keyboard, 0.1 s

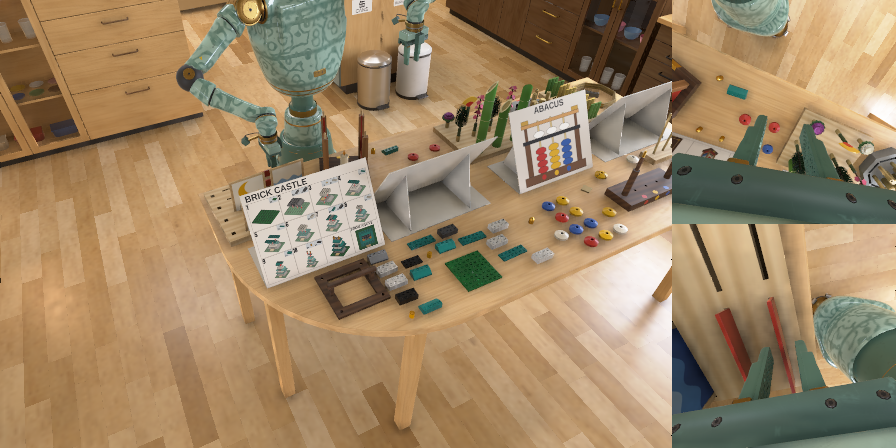R -268 1149 1532, 0 100 1, -48 0 88, 28. L 275 879 1843, 0 100 0, 80 0 59, 40. Base. Camera 1209, -1 69 72, 100 2 0

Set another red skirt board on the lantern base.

R> f4
